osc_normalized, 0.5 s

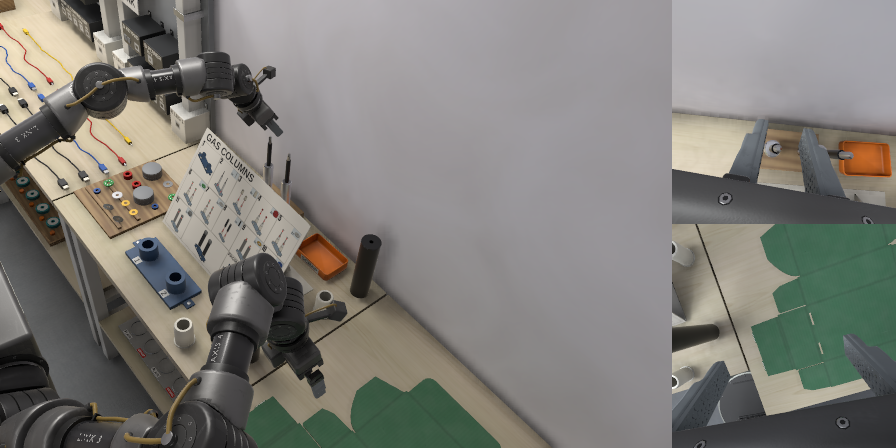R 486 -370 330, 26 0 -97, 0 -100 0, 110. L 830 261 285, 58 0 -82, 0 -100 0, 31. Camera 117 -787 1255, 48 51 -72, 80 -58 13

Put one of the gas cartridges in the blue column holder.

[0.000, 0.000, 0.000, 0.000, 0.000, 0.000, -1.00, -0.009, 0.000, -0.275, 0.000, 0.000, 0.000, 0.43]
